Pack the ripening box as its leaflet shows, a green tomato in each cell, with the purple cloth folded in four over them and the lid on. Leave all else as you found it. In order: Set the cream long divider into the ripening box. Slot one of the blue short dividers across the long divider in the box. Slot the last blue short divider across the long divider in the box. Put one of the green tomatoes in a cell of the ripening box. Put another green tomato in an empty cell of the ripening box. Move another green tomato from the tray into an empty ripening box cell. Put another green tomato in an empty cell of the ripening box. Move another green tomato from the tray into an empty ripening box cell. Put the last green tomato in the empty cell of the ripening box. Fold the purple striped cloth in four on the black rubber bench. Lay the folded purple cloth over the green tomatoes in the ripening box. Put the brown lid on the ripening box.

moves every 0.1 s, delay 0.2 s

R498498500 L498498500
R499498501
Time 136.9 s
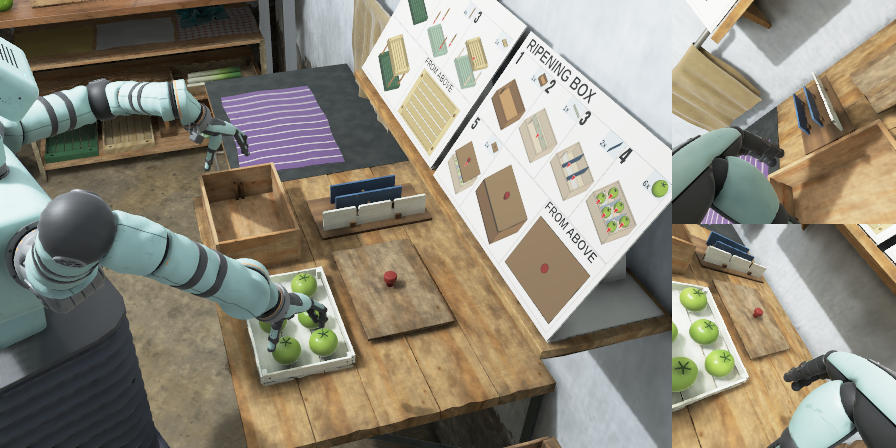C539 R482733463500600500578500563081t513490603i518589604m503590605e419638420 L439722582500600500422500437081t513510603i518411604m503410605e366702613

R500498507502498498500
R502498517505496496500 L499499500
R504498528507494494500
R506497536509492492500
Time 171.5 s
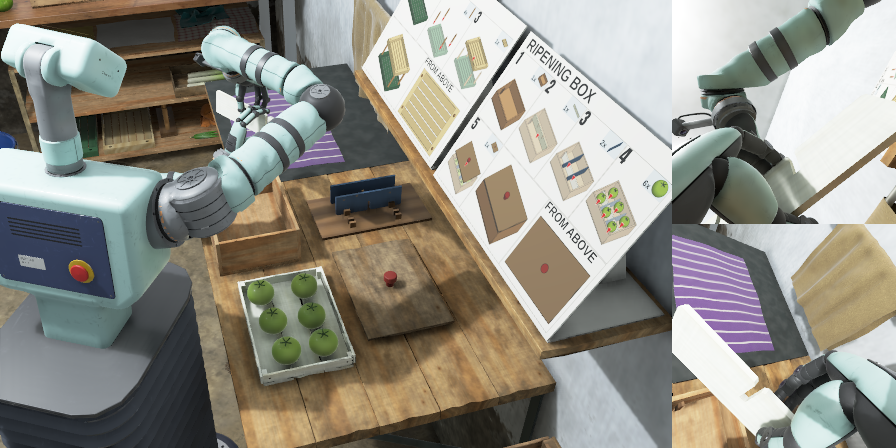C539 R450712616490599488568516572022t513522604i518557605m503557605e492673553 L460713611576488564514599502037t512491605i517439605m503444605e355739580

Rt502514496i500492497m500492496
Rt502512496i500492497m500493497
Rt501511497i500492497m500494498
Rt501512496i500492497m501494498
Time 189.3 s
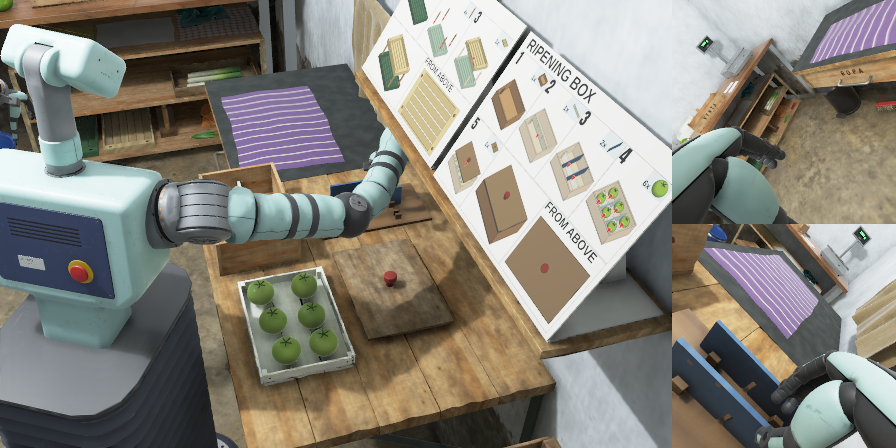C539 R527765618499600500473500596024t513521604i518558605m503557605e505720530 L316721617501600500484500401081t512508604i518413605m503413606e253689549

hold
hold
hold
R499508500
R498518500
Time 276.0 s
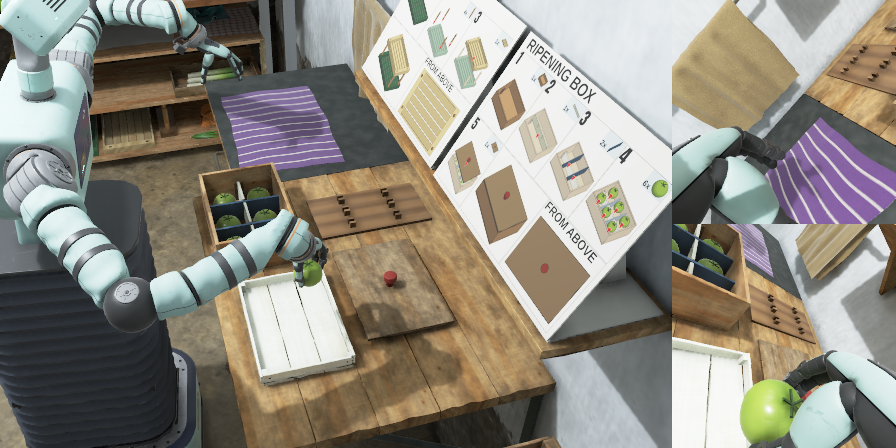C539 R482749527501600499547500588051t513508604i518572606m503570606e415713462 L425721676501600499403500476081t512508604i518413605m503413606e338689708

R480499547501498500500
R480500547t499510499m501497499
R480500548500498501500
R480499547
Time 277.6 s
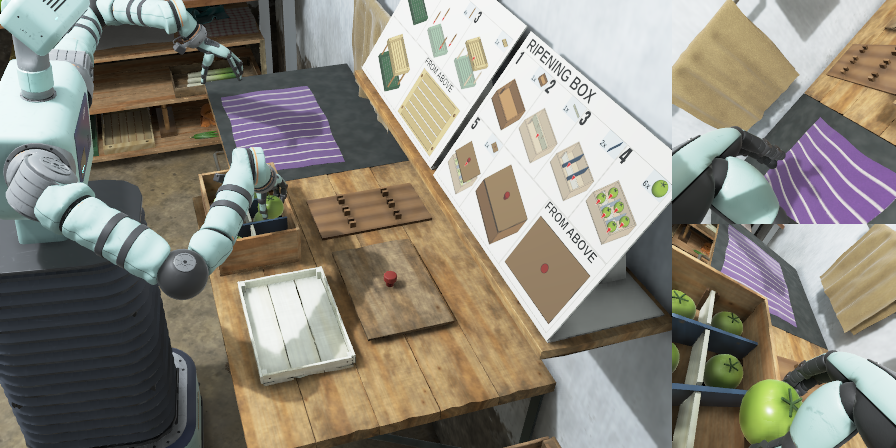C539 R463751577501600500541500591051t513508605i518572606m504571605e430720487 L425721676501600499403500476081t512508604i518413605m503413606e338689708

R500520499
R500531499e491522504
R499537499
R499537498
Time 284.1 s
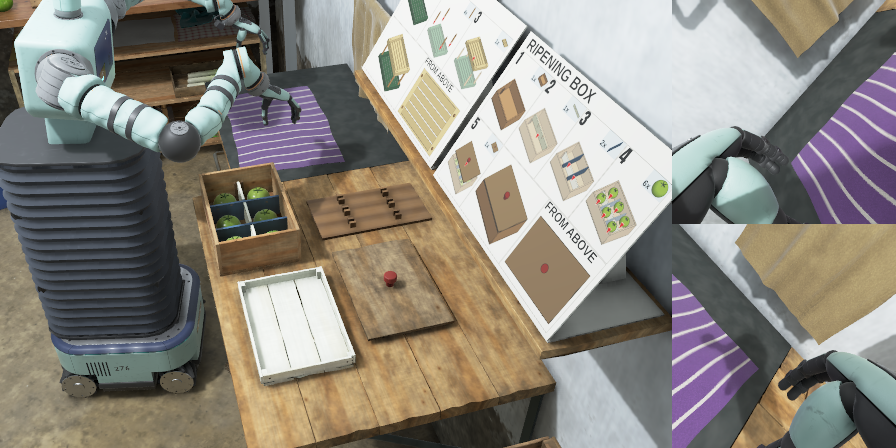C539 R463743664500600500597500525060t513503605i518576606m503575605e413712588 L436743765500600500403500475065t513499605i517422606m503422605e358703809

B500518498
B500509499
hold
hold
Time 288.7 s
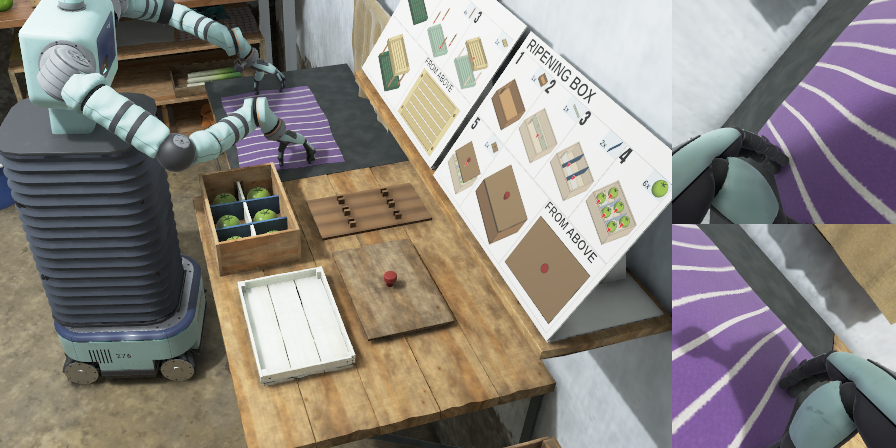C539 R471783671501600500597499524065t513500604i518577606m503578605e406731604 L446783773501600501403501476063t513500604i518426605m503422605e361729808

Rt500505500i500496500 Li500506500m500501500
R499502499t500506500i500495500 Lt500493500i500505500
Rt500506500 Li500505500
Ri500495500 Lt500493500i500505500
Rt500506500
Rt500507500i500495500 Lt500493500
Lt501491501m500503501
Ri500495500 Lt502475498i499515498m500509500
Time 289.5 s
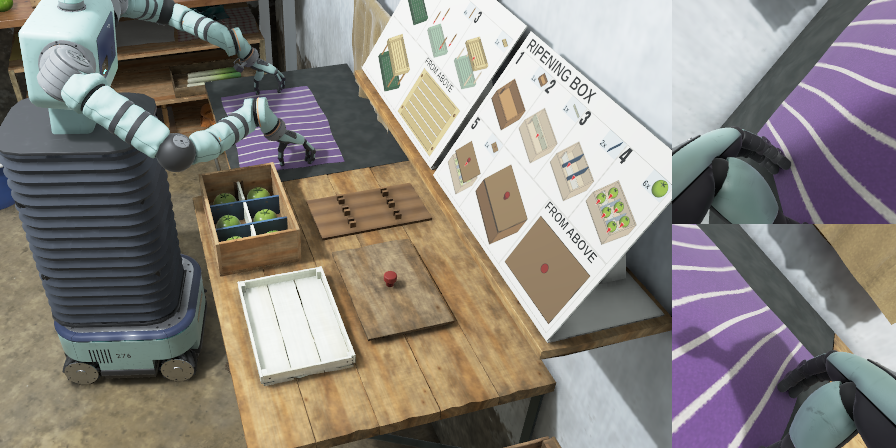C539 R471783671501600500597500524059t513504604i518572605m503578605e406731604 L446783772501600501403501476058t512496604i518429605m503422605e361729808

Rt500507500 Lt503460491i499525495m500515499
Ri500495500 Lt504456487i499525493m501518498
Lt504462485i500520493m501518497
Rt500502500i500495500 Lt502480490i500515495m501518497
Ri500495500 Lt502487494i500515495m500517497
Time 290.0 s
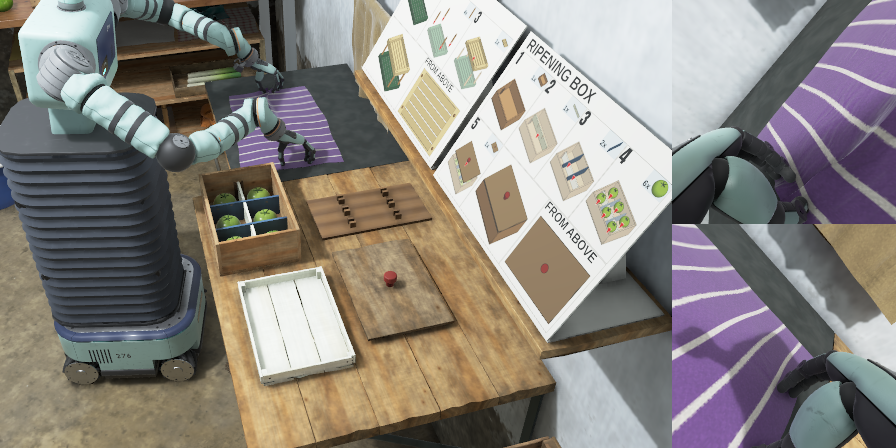C539 R471783671500600500597500524057t513505604i518571605m503578605e406731604 L446783772501600501403501476006t515460597i517453601m503432604e361729808

R498501499 Lt502487494i499517494m500513498
R499499499500500500500 L499498499500500500500t499516507i498493503m499496503
Ri500495500 Lt500515509i498494505m500497504
R499499499i500495500 Lt501512508i500495504m500499503
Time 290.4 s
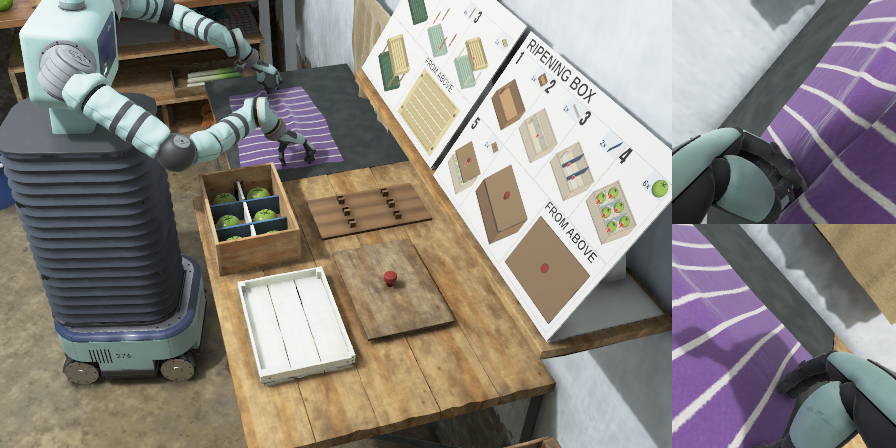C539 R471783671501600500597499524056t513506604i518570605m503577605e406731604 L446783773501600501403501476000t512453596i519459601m504449601e361729808

Ri500495500 Lt502504504i500498502m500501502
Ri500495500 Lt501499501i500502501m500503501
Ri500495500 L500501500t501497501m500504501
Ri500495500 Li500504500m500504500
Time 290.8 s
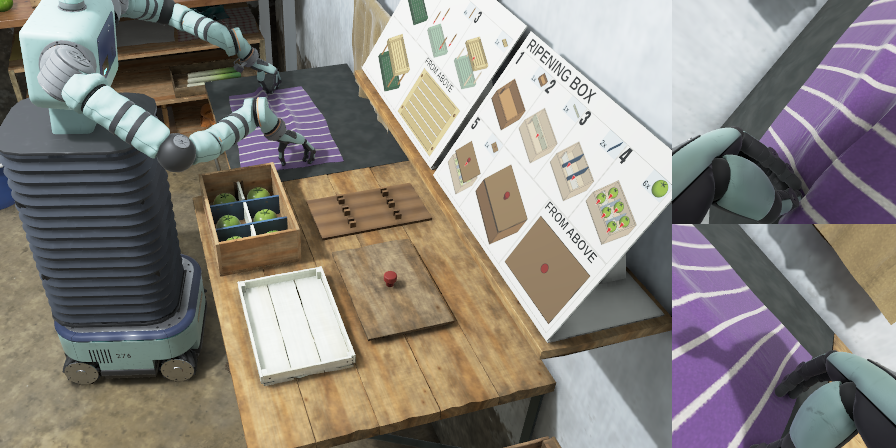C539 R471783671501600500597499524052t513506604i518565605m503577605e406731604 L446782772501600501403501476002t512465604i518455605m504447605e361729808

R499500500i500495500 Lt501495500i500505499m500505500
R500501500i500494500 Lt501493499m500506500
Li500505499m500505500
Ri499493499 Lm500506500
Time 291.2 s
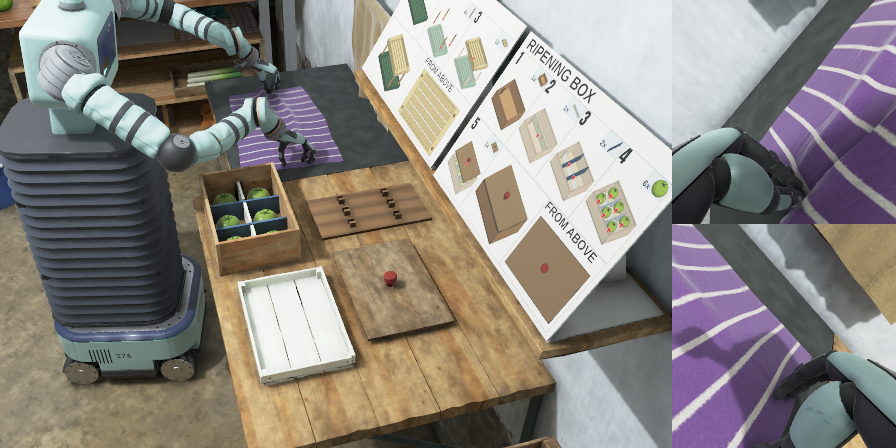C539 R471782671501600500597499524050t513507604i518562606m503577605e406731604 L446782772501600501403501476000t511465605i518457606m504452605e361729808

Rt500510500i499493498m500497500 L499502500t502486496i499508497m500506498
Rt501526497i499483495m500491500 Lt505470487i497517492m501511495
Rt503539489i499475490m500485498 Lt508458474i495525484m501515491
R498500499t504542485i499477490m500484498 Lt509460473i495526483m501515491
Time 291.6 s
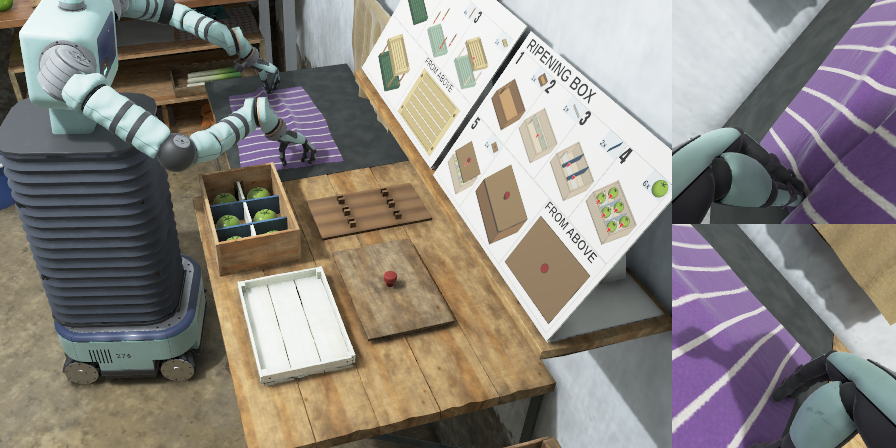C539 R472783671501600500597499524046t513509604i518558605m503576605e406731604 L446782772501600501403501476000t511462605i519459605m503455606e361729808

Rt503529486i499483492m500484497 L498500499m500515492
Rt503520490i499485494m500488498 Lt509466475i496522485
Rt504518491i498482493m500491499 Lt509466476i496521486
Rt506517492i498481492m500493499
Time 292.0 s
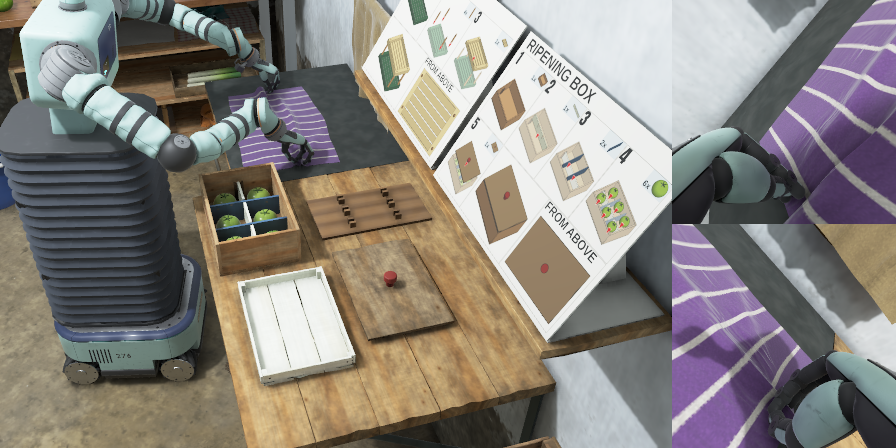C539 R471783671500600500597500524000t511540597i518540601m503557602e406732604 L446782772501600501403501476000t511455603i518464603m503456605e361729808

Rt506514492i498484492m500493498
Rt506515491i498484492m501492498
Rt507517490i498484491m501491498
Ri498485490m501491497
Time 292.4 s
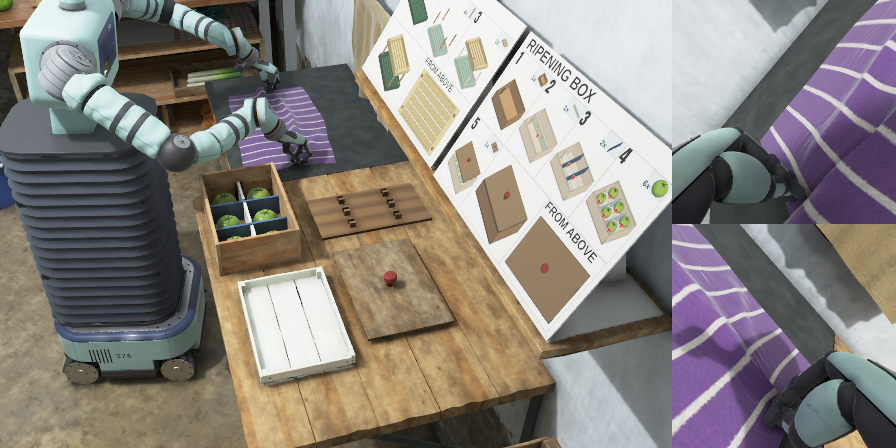C539 R471783671500600500597500524000t510545597i517532600m503553603e406731604 L446782773501600501403501476000t511455603i518464603m504455605e361729808

R499496499t507518489i497484489m500491497 L498498499
R499491499t507520488i497483488m500490496 L498492499
R499485500i497484488 L499485500
R499480500m501489496 L499480500
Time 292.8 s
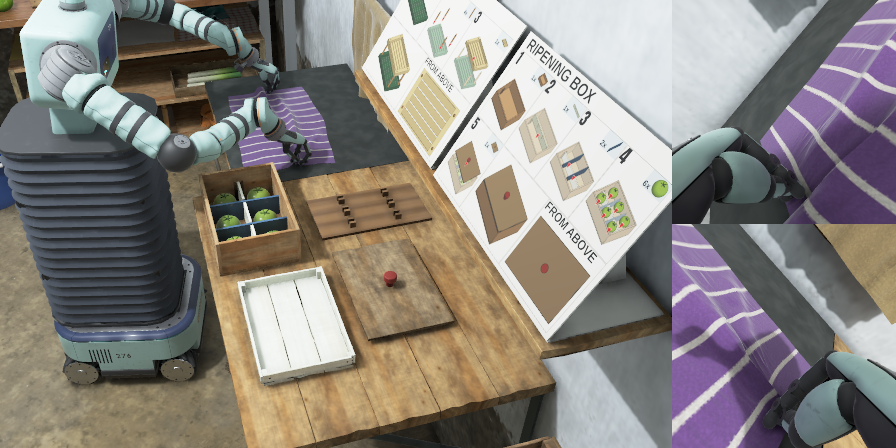C539 R471782671500600500597500524000t510544597i517531601m503553604e406731603 L446782772501600501403501476000t511455603i518464603m504455605e361728808

R499480499t507520488 L499479499
R499484499 L499483499
R499489499t507520487i498486490 L499489499t501509502i500494501m499501500
R499494499m501488495 Lt501509503i501494501
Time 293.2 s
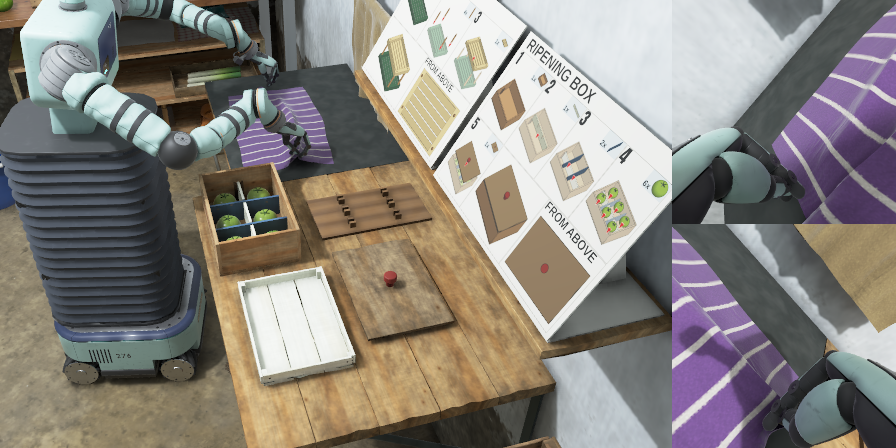C539 R471775671501600500597499524000t510545598i516529600m503553604e407728602 L446774773501600501403501476000t511455603i518464603m504455605e361724810

L500498499t501507502i501495500
Ri497484488 Lt502495498i500503498m500505498
L499498499t501505502i501497501m500501500
hold
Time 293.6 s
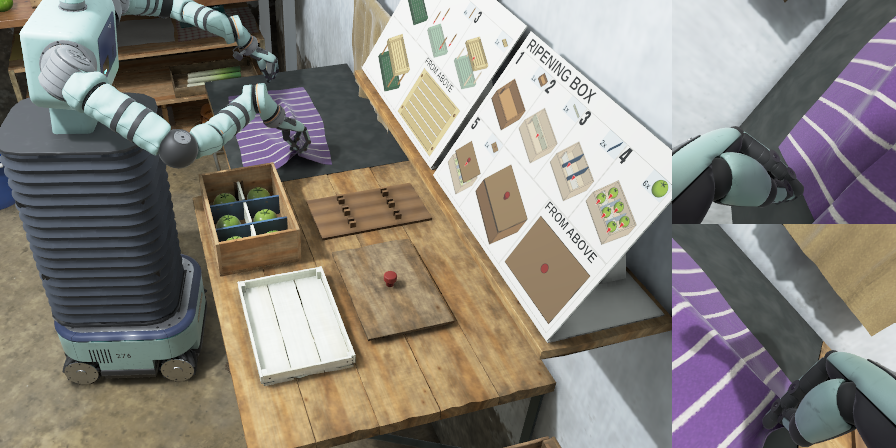C539 R471773671501600500597500524000t510545598i516531601m504553605e407728602 L446773773501600501403501476000t510458603i518462602m502455606e362724810

Lt501504502i501497501m500501500
Lt500512503i502490503m500493501
Lt500525503i503475503m499480501
Lt499536502i503469502m500474500
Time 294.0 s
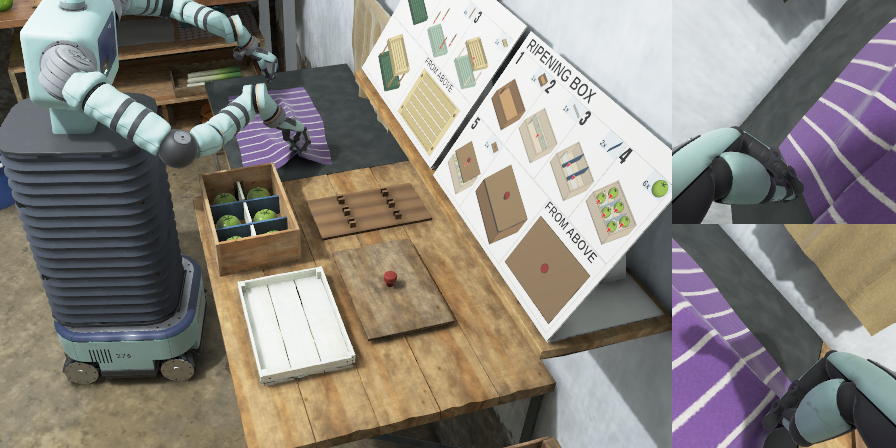C539 R471773671500600500597500524000t510545598i516530600m504553605e407728602 L446773773501600501403501476000t510458604i519460603m502454607e362724810

Lt501527500i502474499m501482499
Lt501518498i499485499m501487498
Li497493500m501494499
Lt501504499
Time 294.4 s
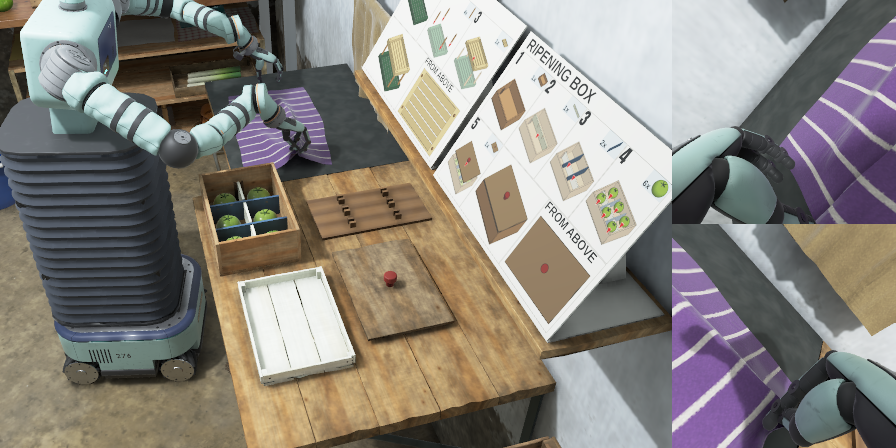C539 R471773671500600500597500524000t510545598i516529600m504553605e407728602 L446773773501600501403501476050t511491606i522428605m502430606e362724810

hold
hold
Li499501500
Lt501500499m501500499
Li499501500
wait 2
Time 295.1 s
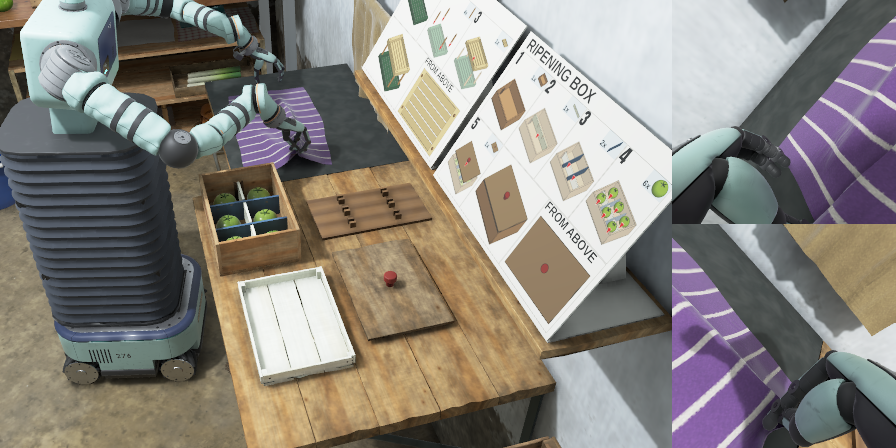C539 R471773671500600500597500524000t510546598i516529600m504553605e407728602 L446773773501600501403501476056t512495604i518426605m504426605e362724810

L494503495500500499500
L489509491500500498500
L490515491
L493519494
L496517497
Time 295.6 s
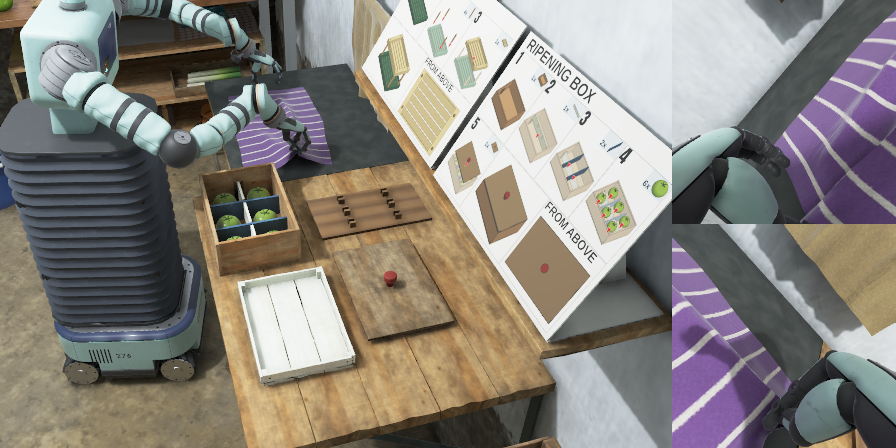C539 R471773671500600500597500524000t510546598i516529600m504553605e407728602 L443776770502600501403502476056t512495604i518426605m504426605e359727809

L498511498
L499505500
L499501500
hold
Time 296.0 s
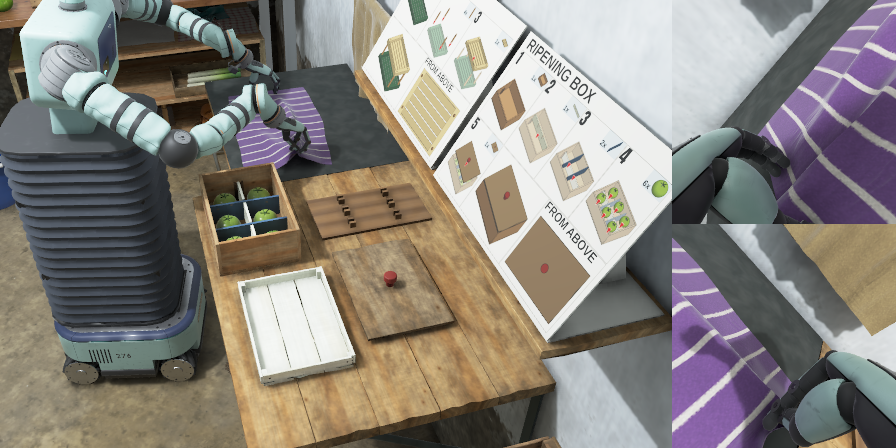C539 R471773671500600500597500524000t510546598i516529600m504553605e407728602 L442782769502600500403502476056t512495604i518426605m504426605e359730808

Lt501500501
Lt501495501i500503500m500503500
Lt501494500i500505500m500505500
Lt500495500i500505500
L499502500i500505500m500505500
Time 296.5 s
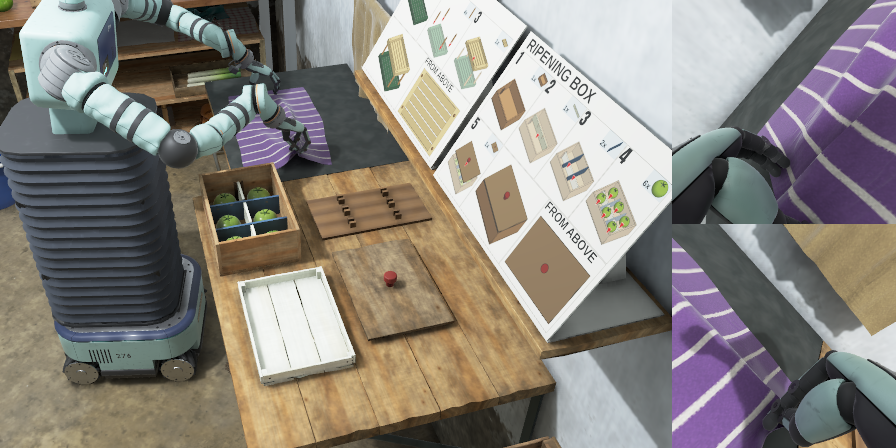C539 R471773671500600500597500524000t510546598i516529600m504553605e407728602 L442782769502600500403502476055t512495605i518428605m504427605e359730808

Lt500494500i500505500m500505500
Li500505500m500505500
L500501500i500505500m500505500
Lt501499500i500505500m500505500
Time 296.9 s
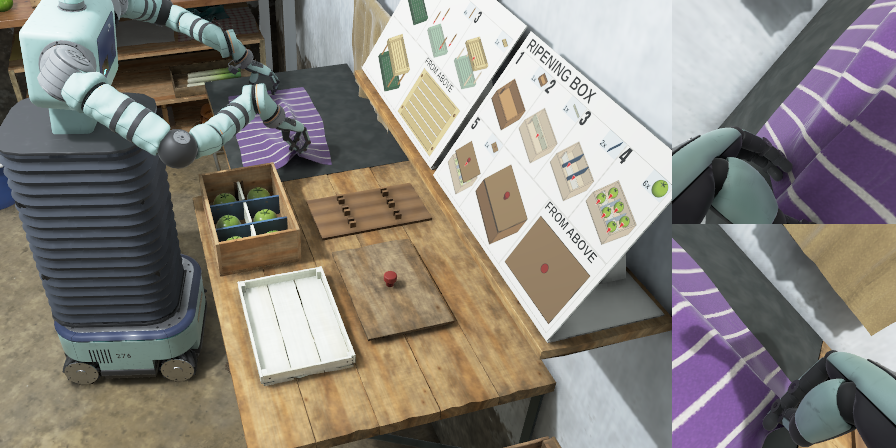C539 R471773671501600500597499524000t510546598i516529600m504553605e407728602 L442782769502600500403502476048t512494604i518434605m504433605e359730808

Li500505500m500505500
Li500505500m500505500
Li500505500m500505500
Li500505500m500505500
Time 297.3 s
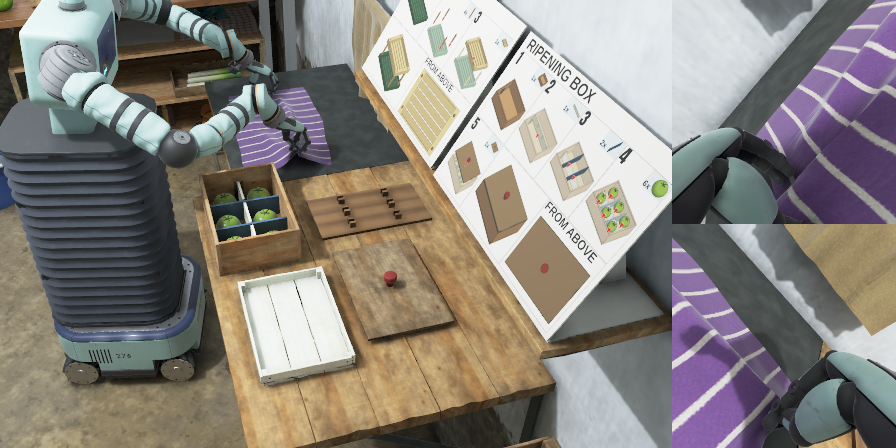C539 R471773671500600500597500524000t510546598i516529600m504553605e407728602 L442782769502600500403502476044t512495604i518440605m504438605e359730808

Ri497486490 L498502500i500505500m500505500
Li500505500m500503500
Li500505500m500501500
Ri497484488 Li500505500
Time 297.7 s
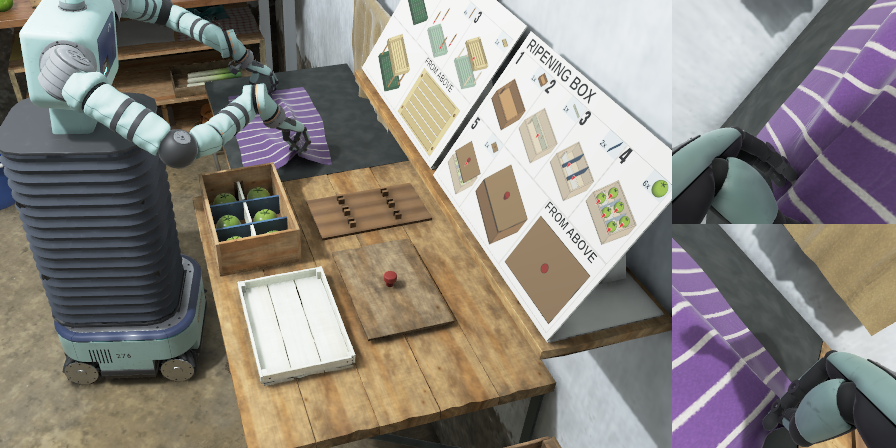C539 R471773671501600500597500524000t510546598i516531601m504553605e407728602 L442782769503600501403503476040t512496604i518447605m504439606e359730808

Li500506500
Li500506500
Li500507499
Lt501489500i499507497m500504499
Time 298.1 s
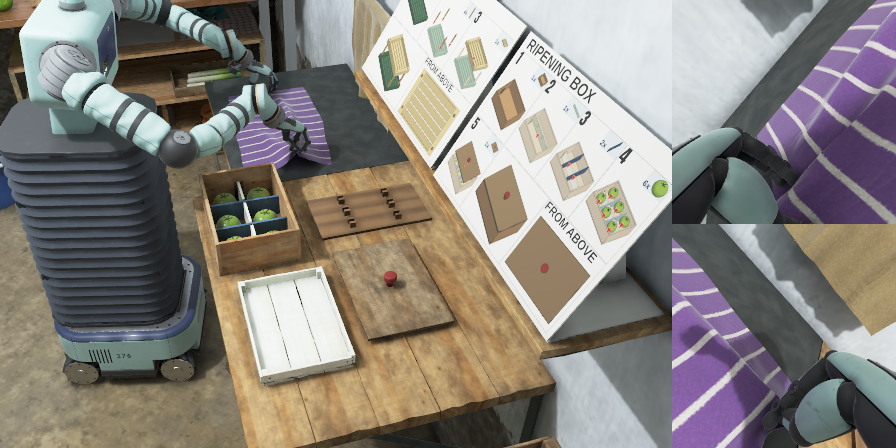C539 R471773671501600500597500524000t510545598i516530600m504553605e407728602 L442782769503600501403503476038t512495604i518450606m504439606e359730808

L498502499t502472496i499517492m500509497
Lt503458489i498525486m500514495
Lt504456485i497521487m500513495
Lt504469486i497515493m500512496
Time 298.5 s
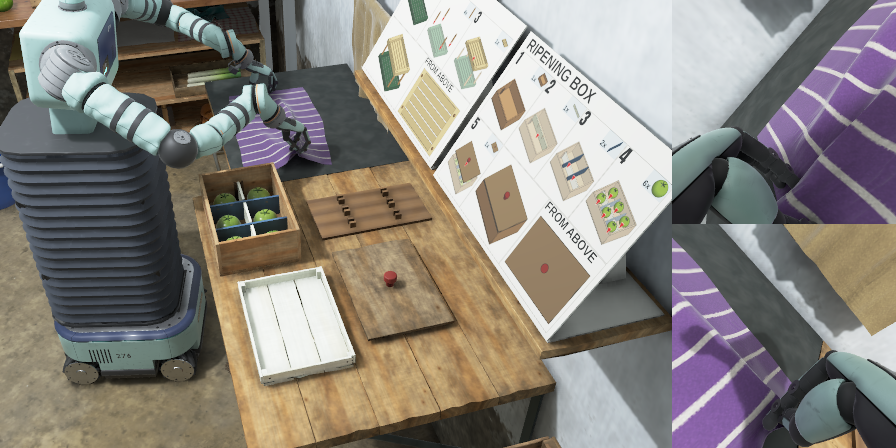C539 R471773671501600500597499524000t510546598i516529600m504553605e407728602 L442782769502600500403502476020t512486604i519463602m504445604e359730808

Lt504469485i497517491m500508498
L500501500t504467484i497518489m500506499
Lt505463482i497518487m500505499
L498502500m500505499
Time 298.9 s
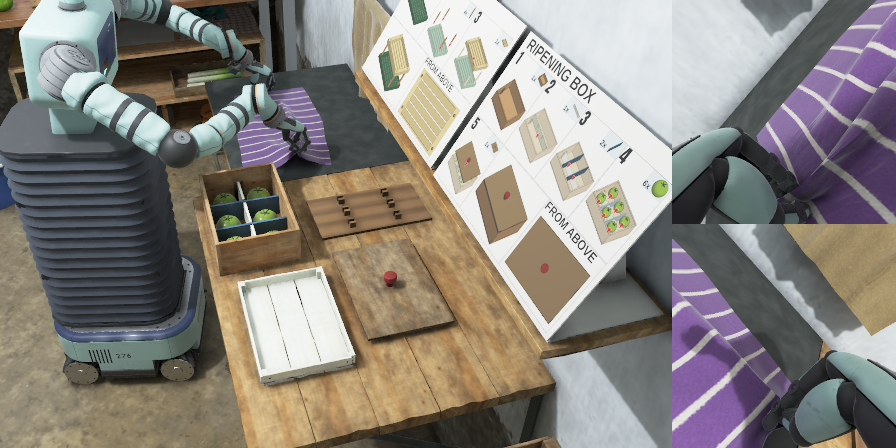C539 R471773671500600500597500524000t510546598i516529600m504553605e407728602 L442782769502600500403502476002t513478604i517467601m504459599e359730808

Lt505462481m500504500
Lm501504500
Lt505461480m501504499
Lm500505498
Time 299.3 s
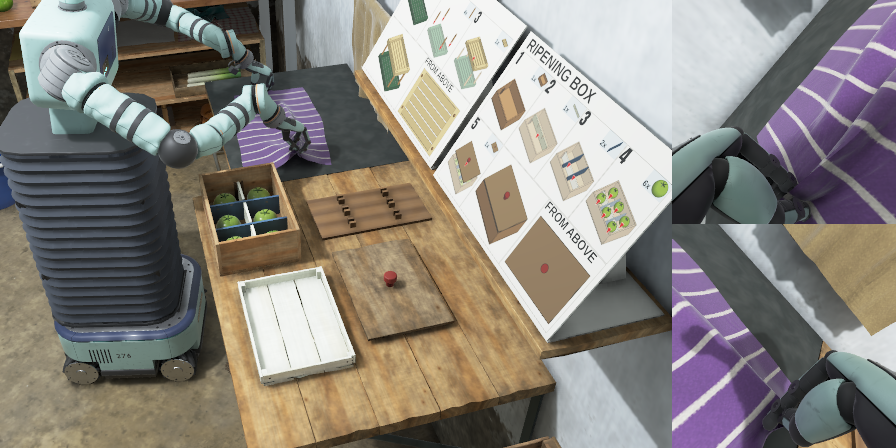C539 R471773671501600500597499524000t510546598i516529600m504553605e407728602 L442782769502600500403502476000t513477604i517467602m503463600e359730808

hold
L499498500
L499494500
L499490500
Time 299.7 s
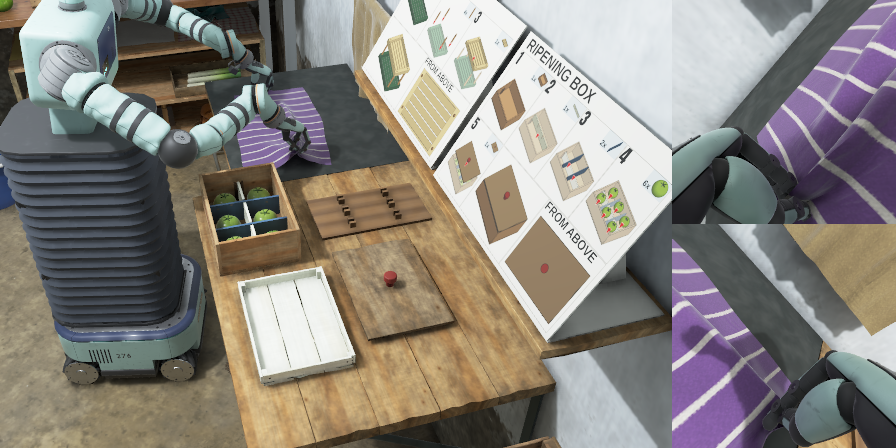C539 R471773671501600500597500524000t510546598i516529600m504553605e407728602 L442782769502600500403502476000t513477604i517466602m505464600e359730808

L499483500t505461479
R499498499 L499479499
L499482499
L499487499
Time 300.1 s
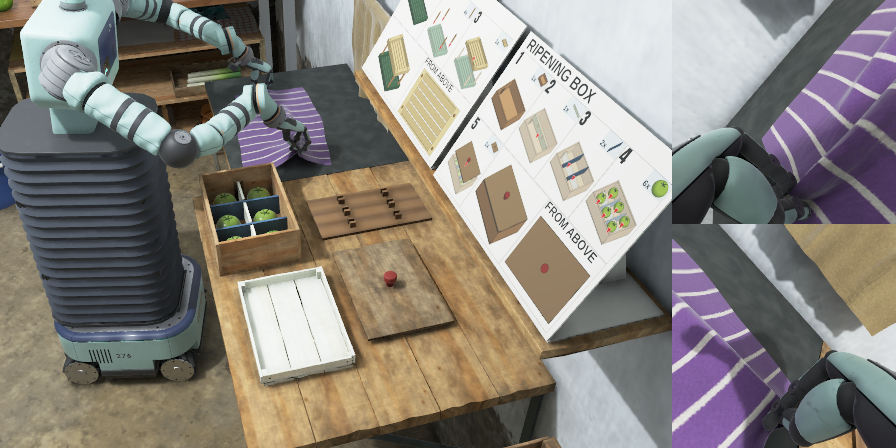C539 R471773671500600500597500524000t510546598i516529600m504553605e407728602 L442778769502600500403502476000t513477604i517466602m505464600e359727810

L499492500
hold
hold
hold
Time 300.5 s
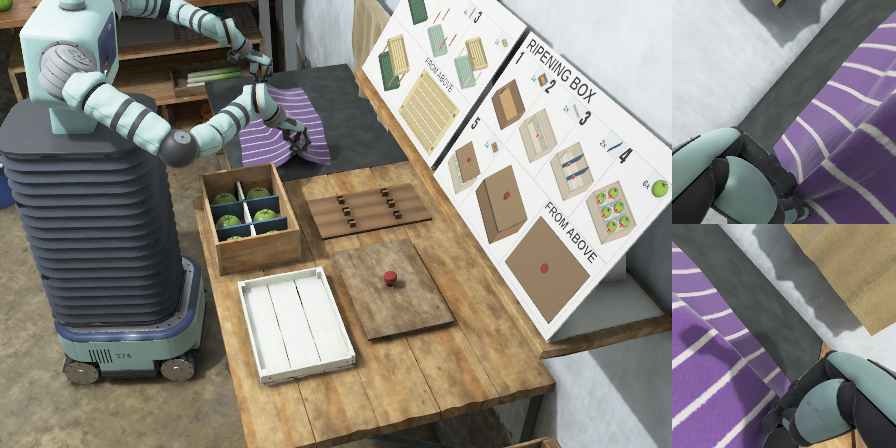C539 R471773671500600500597500524000t510546598i516529600m504553605e407728602 L442773769502600501403502476000t513477604i517466602m505464600e359726810

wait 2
R505491501 L506491502
R512482503500499500500 L514482505500499500500
R518475504 L521476508
R522470505500499500500i497486490 L525471509500499501500
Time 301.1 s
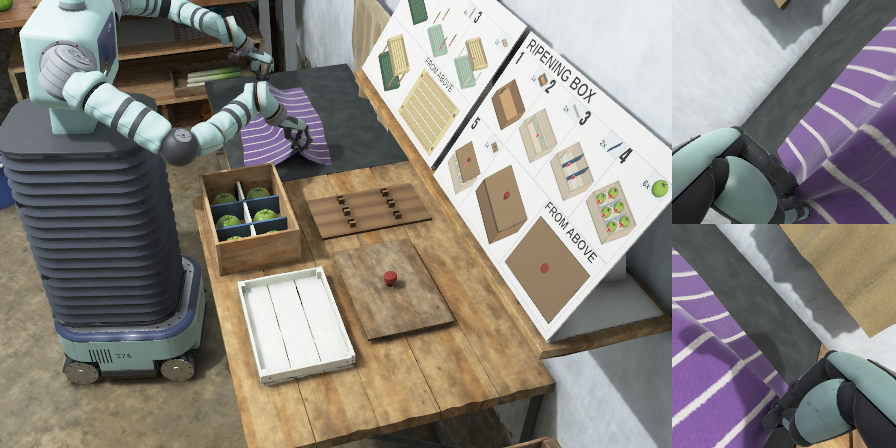C539 R474769672500600500597500525000t510546598i516529600m504553605e409725604 L445770771502600501403502475000t513477604i517466602m505464600e362724810

R524468506 L525469510
R523468506501499499500 L525469510500498500500
R520470505501498498500i497484488 L526469510
R515477503501498497500 L522472508
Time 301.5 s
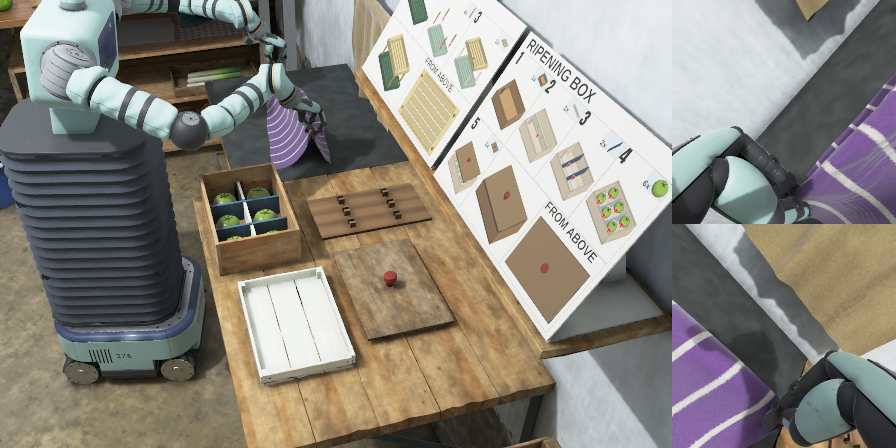C539 R485757675500600500596500526000t510546598i517531601m504553605e414717610 L457758775501600500404501474000t513477604i517466602m505464600e370719809

R498498498502499493500 L505492502502499495500
R479517492503500489500 L486512496503499490500
R467521489504500486500 L471519492504500486500
R463519488505500484500 L464519490505500484500
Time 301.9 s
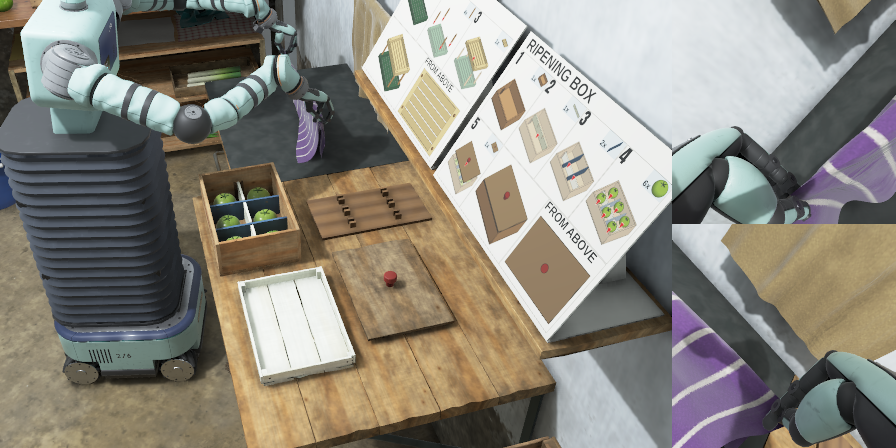C539 R485755674510599503595490528000t510546598i516529600m504553605e413719607 L460755777508600502404508472000t513477604i517466602m505464600e370718809

R463519489505500484500 L462519489505500484500
R464520489504500485500t507520487e468529475 L463520488505500485500
R465522489504500486500e467528478 L465522489505500485500
R466523490504500487500e464529482 L466523489504500486500
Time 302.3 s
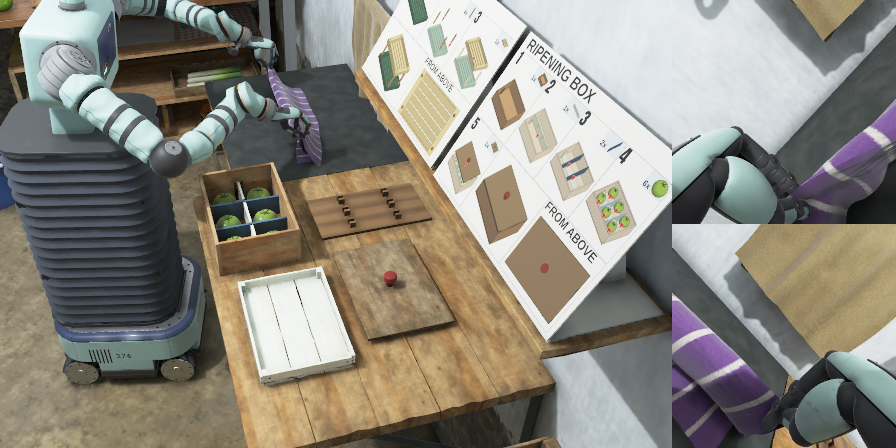C539 R470764670534594509590465526000t510546598i516529600m504553605e399733593 L445763773532594509409533474000t513477604i517466602m505465600e353727811

R466523490504500488500e462527485 L465523489504500487500
R466522489504500489500e462524487 L465522489504500488500i496520486
R467521490503500490500e463520489 L466521490504500489500
R471519491502500491500e467517492 L469519491503500490500
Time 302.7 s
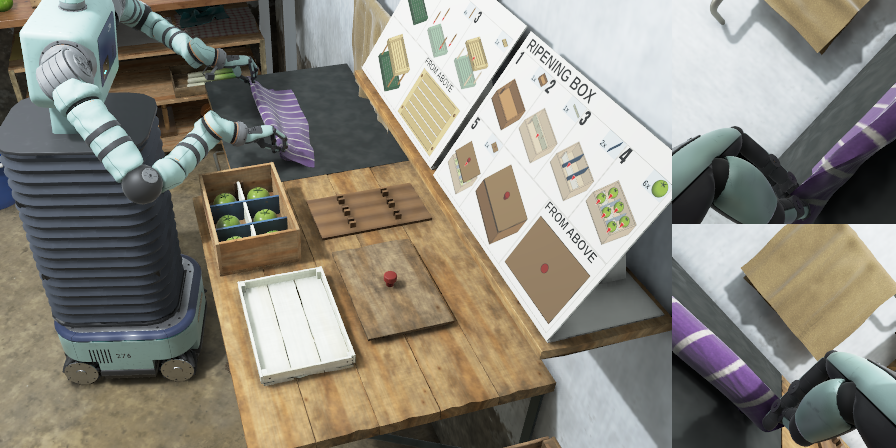C539 R456774666550585515582448524000t510546598i516529600m504553605e383745586 L431773768550586514418552476000t513476604i517466602m505465600e336737808

R478514493502500493500e474511495 L477514493502500493500t505460479m499504499
R486509495501500496500 L485509495502500496500
R493504498500500498500 L493504498501500498500
L498500500m500505497
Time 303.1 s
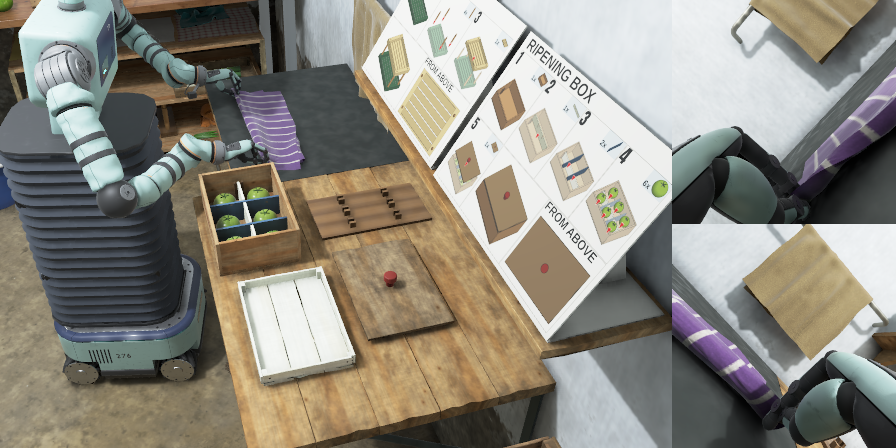C539 R446780663559579517576439522000t510546598i516529600m504553605e371750583 L420780765559579517424561478000t513476604i517465603m505465601e326741804

hold
Lt505460478
hold
Lm501506497
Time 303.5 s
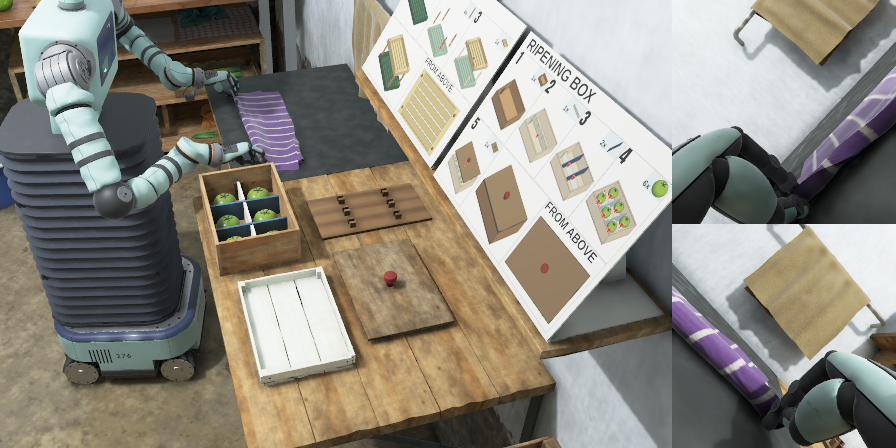C539 R446781663559579517576438522000t510546598i516529600m504553605e371750583 L420780765559579517424562478000t513476604i517465603m504465601e325741804

R500498499
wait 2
R499498500t503501500i500496497m500503500
Rt498474506i500509503m500504500
Ri500509503
Ri500509503
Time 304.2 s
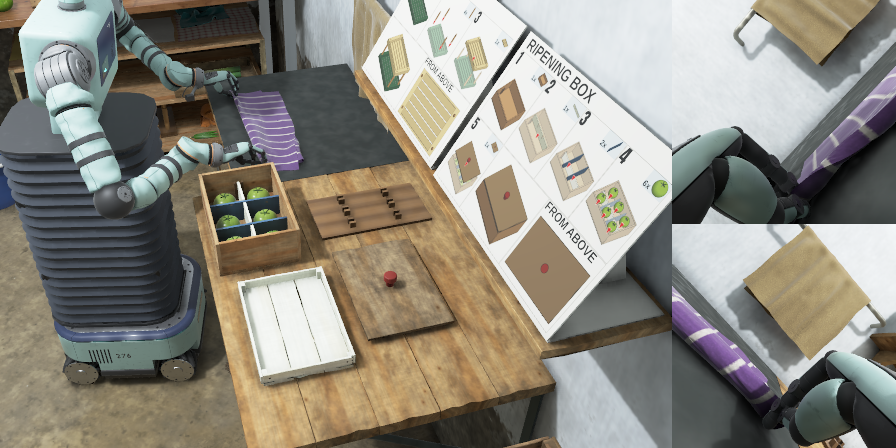C539 R446780663559579517576438522000t508542599i516531600m504555605e371750583 L420780765559579517424562478000t513476604i517465603m504465601e325741804

Ri500509502
Ri500509501
Rt501495500i500510501
Rt503492501i501512502
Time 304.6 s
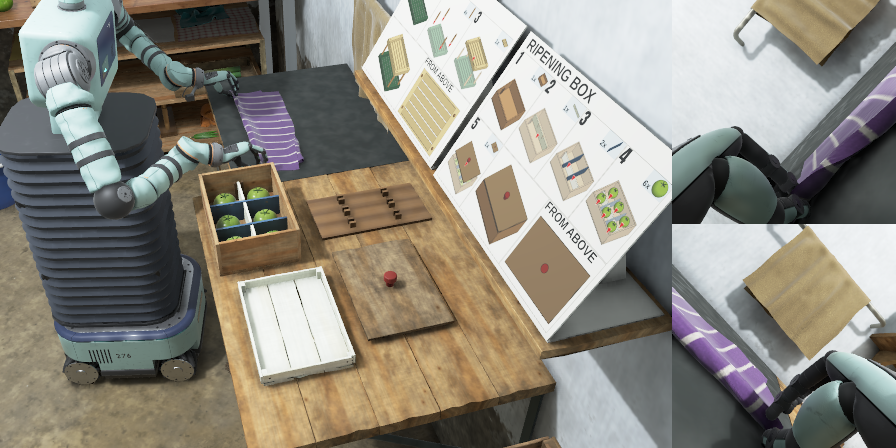C539 R446780663559579517576438522015t508522603i516542603m504557605e371750583 L420780765559579517424562478000t513476604i517465603m504465601e325741804

Rt504489501i501514502
Rt505491501i501515501
Rt506493501i501515501
R499500500t507496501i500512500
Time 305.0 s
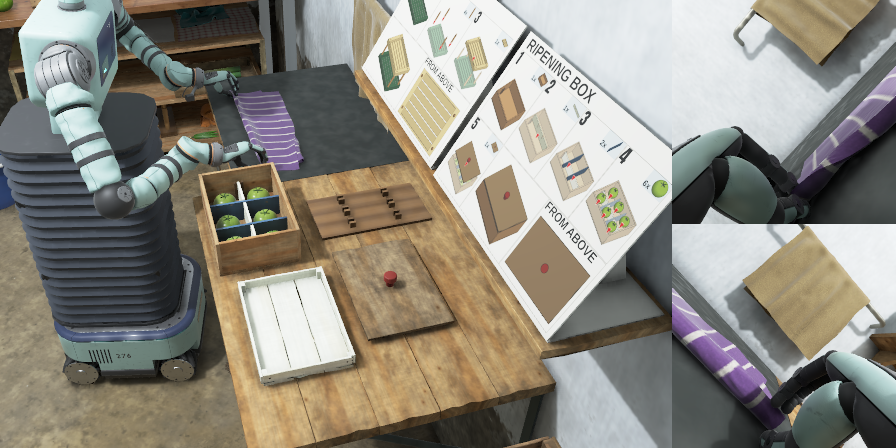C539 R446780663559579517575438522025t510520603i517558605m504557605e371750583 L420780765559579517424562478000t513476604i517465603m504465601e325741804

Rt508499500
R495498499t502493501i500499500m500508500 L503497499501502502500
R488494497t500487501i500501500m500512500 L510491496501505506500e518490510
R487484493500501503500t497485501 L519482493501509512500
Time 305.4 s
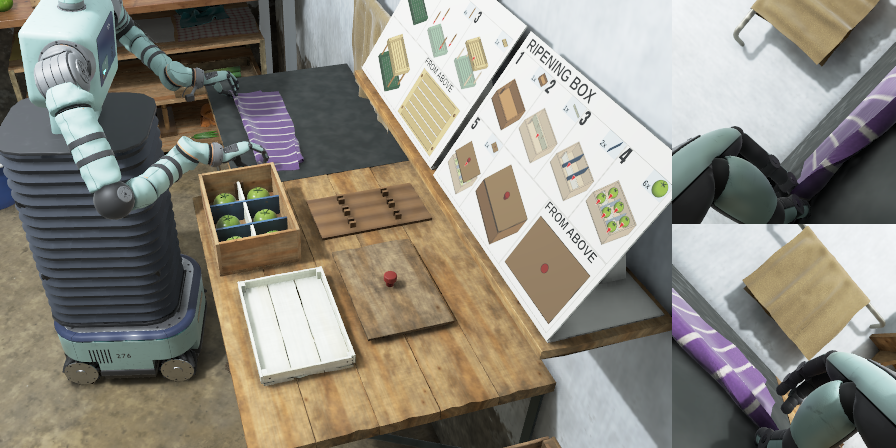C539 R445780663559579517576438522032t516519604i518569605m504559605e370750583 L420780765559579517423561479000t513476604i517465603m504465601e326741804

R493472489498501510500t498490500 L527475488502513518500
R503464485496499516500t499499500e525470482 L532472484503517521500
R515460482494496519500e539454480 L535473481503520521500
R523460479492492518500t500503500e539441479 L536477478502522520500
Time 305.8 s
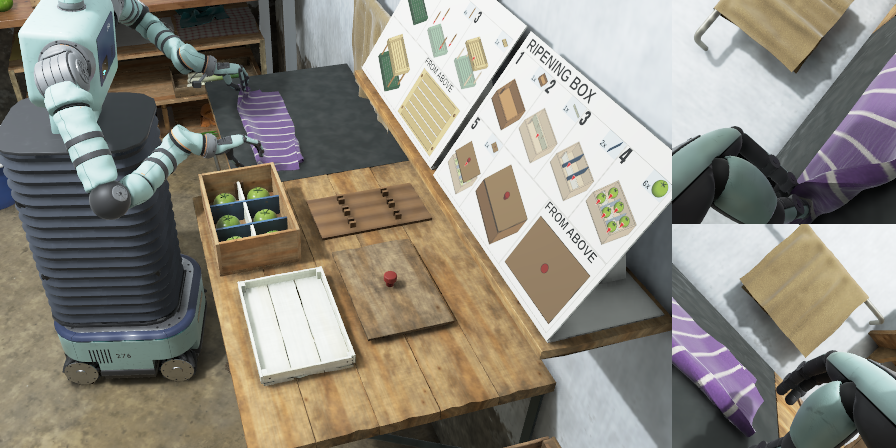C539 R442770658548587515583450524051t513506604i518569605m504569605e374743577 L431772760540591510409541497000t513476604i517465603m504465601e344730811

R525463475492487516500 L535484474502525517500i496521485
R526466471492483513500 L534490472501527514500
R527468469493480511500 L534495470501528512500
R528469468494479510500 L534497469500529510500
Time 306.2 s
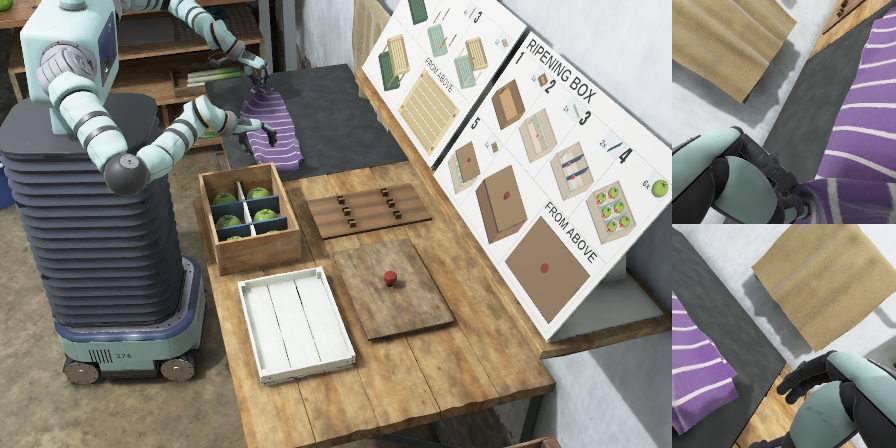C539 R453755647524597509586475545048t513508604i518569605m504569605e387715567 L446766749518598504407516533000t513476604i517465603m504465601e368717811

R530470468494479509500 L534499467500528509500
R528472470495479508500 L531500465501527507500
R524475474495481508500 L526501462501526505500
R518479480496484507500 L519502459501524503500
